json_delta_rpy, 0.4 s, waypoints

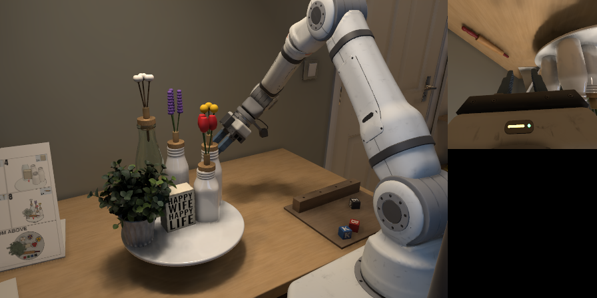R 659 54 193, 21 69 -70, -97 22 -8, 38. Base. Camera -209 559 591, 79 -49 -37, -53 -85 0

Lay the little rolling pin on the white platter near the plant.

{"arm": {"position": {"x": 84.4, "y": 35.7, "z": -41.4}, "rotation": {"roll": -6.3, "pitch": -2.2, "yaw": 9.0}}}
